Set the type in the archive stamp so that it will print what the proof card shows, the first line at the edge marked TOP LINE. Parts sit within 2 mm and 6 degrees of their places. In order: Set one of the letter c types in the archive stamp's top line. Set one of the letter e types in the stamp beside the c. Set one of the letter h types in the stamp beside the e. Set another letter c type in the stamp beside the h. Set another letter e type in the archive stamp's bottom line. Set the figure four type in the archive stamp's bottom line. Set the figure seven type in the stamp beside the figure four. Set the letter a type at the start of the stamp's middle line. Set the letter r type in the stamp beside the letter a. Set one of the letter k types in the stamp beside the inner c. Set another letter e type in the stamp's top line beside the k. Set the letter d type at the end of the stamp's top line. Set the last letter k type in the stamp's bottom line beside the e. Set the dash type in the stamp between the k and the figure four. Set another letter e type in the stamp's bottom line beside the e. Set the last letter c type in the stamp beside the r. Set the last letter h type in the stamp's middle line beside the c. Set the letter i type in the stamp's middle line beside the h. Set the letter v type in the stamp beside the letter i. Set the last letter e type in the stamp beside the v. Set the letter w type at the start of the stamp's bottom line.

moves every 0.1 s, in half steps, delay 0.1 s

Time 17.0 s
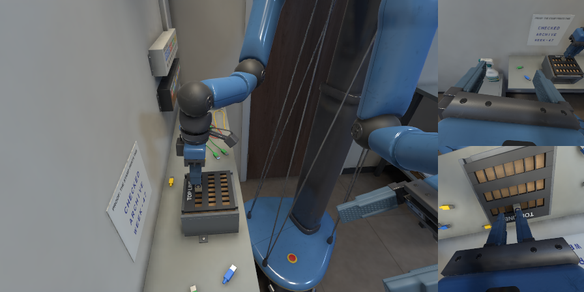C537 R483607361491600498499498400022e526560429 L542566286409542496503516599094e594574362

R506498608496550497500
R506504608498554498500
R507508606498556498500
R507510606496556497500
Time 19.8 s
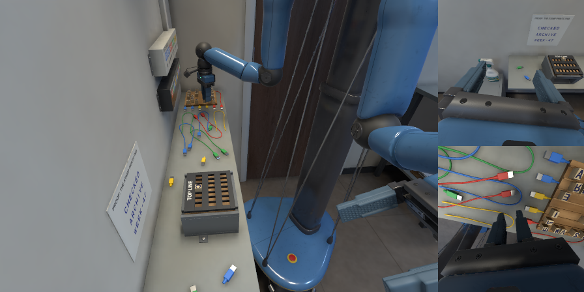C537 R485618513499600499458501591022e553574470 L542566286409542496503516599094e594574362

R520510592502552498500
R533514587502538498500
R541518578500524498500
R534526552
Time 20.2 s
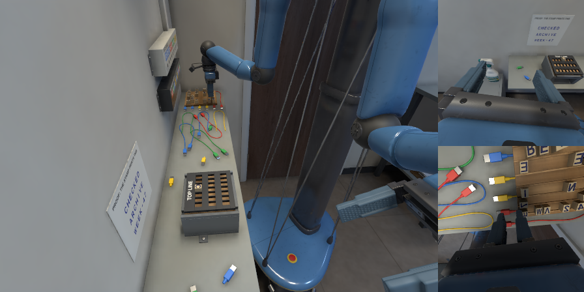C537 R490621532500600499491500600022e546574475 L542566286409542496503516599094e594574362

R519530528502502500500
R508522512
hold
hold
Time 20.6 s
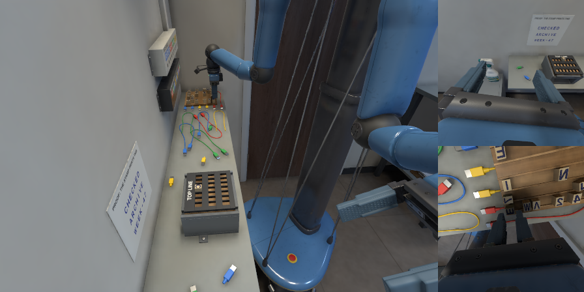C537 R494626538500600500494500600022e545574477 L542566286409542496503516599094e594574362

hold
hold
hold
R498512500
R498524500
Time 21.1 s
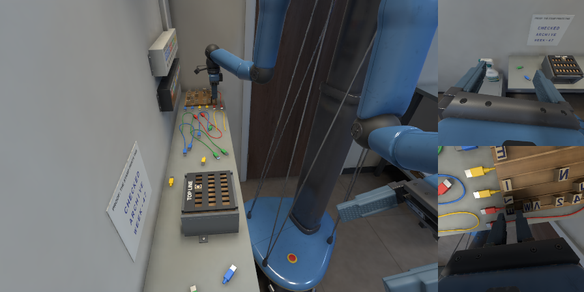C537 R494626538500600500493500600022e546574477 L542566286409542496503516599094e594574362

R498522500
R500516500500500500491
R500510500
R500506500
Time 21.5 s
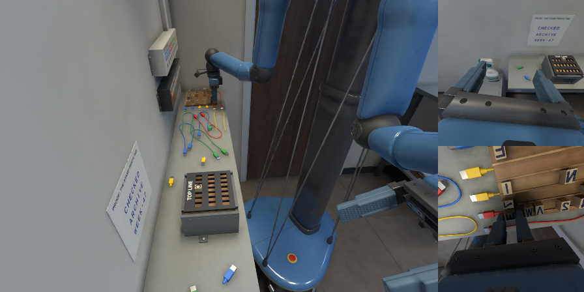C537 R494631538500600500493500600022e546574477 L542566286409542496503516599094e594574362

R500502500
hold
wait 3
R500488500
R500474500
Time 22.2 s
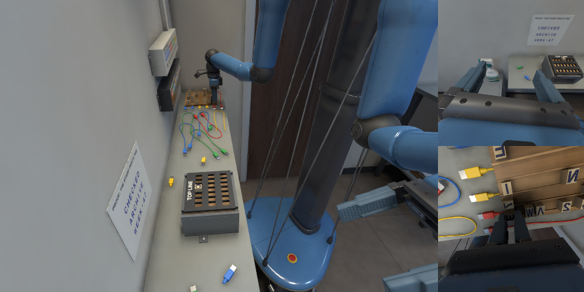C537 R494631538500600500493500600017e546574477 L542566286409542496503516599094e594574362

R500460500
R497452495500498500500
R481454472500488500500
R465462444500474500500
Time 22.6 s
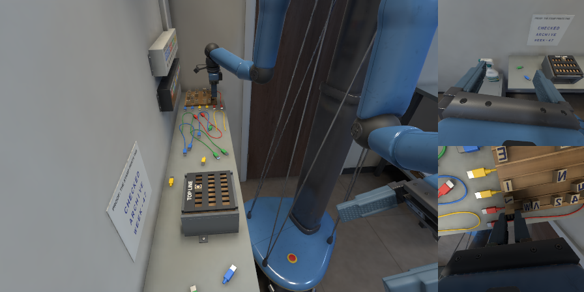C537 R494623538500600500493500600017e545574477 L542566286409542496503516599094e594574362

R459476422500458500500
R461486410498448500500
R475490403498444500500
R488490400498442500500
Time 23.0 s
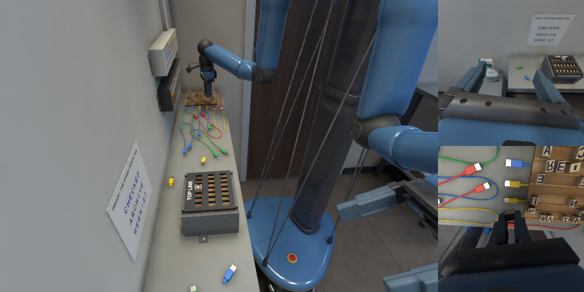C537 R485617522500600501464499593017e548574474 L542566286409542496503516599094e594574362

R491490398498442500500
R488490400498446502500
R487492416498456502500
R487496434498466500500
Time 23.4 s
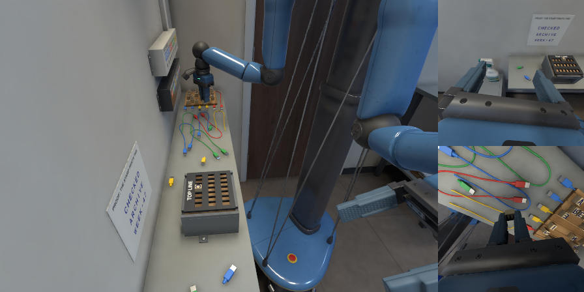C537 R483615499500600500428500570017e555574470 L542566286409542496503516599094e594574362

R485496444500470500500
R487496446500472500500
R487494446498472500500
R487494446498472500500
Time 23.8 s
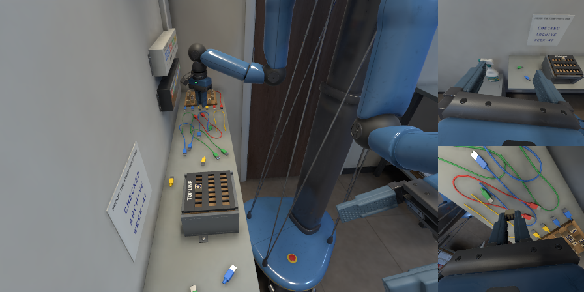C537 R480614486500600501413500550017e556574471 L542566286409542496503516599094e594574362

R489494445498472500500
R490494441500470500500
R496492422500460502500
R502492402498450500500
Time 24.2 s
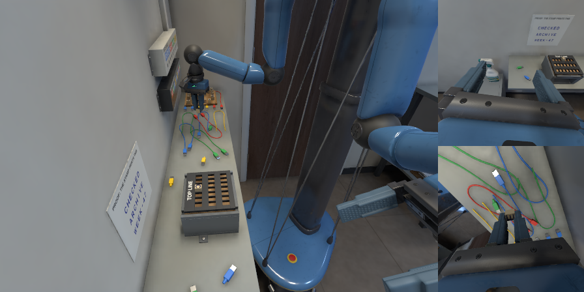C537 R477613473500600501404500529017e554574472 L542566286409542496503516599094e594574362

R506490393498456500500
R506490391498468500500
R510492392498482500500
R516496391
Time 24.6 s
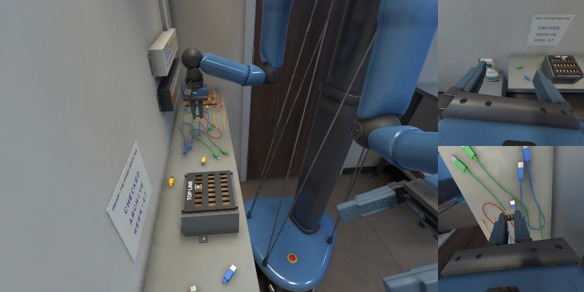C537 R478611450500600501400500498017e551574473 L542566286409542496503516599094e594574362

R522496392
R526496395
R524496393
R520494392
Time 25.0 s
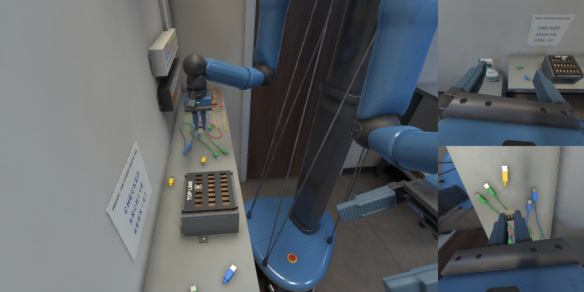C537 R483610426500600501400500495017e546574469 L542566286409542496503516599094e594574362

R512490392
R506486391498500502500
R500480390
R496478393498502500500
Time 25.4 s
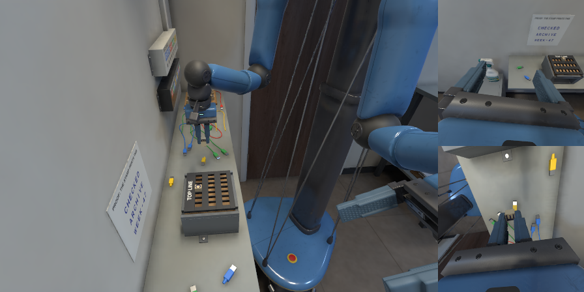C537 R486608402499600500400499494017e538573459 L542566286409542496503516599094e594574362

R492482392
R492488392
R494496399
R494500409
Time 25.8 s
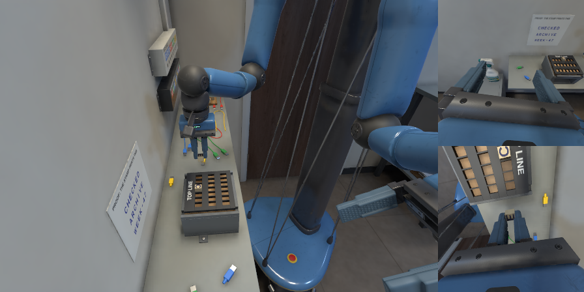C537 R485604378500600500400500495017e529567442 L542566286409542496503516599094e594574362

R496504430
R496506452
R497506477
hold
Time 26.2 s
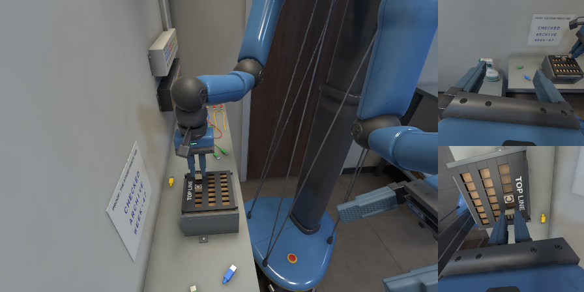C537 R484605362500600500400500495017e525560430 L542566286409542496503516599094e594574362

hold
hold
R500512502
R500524500
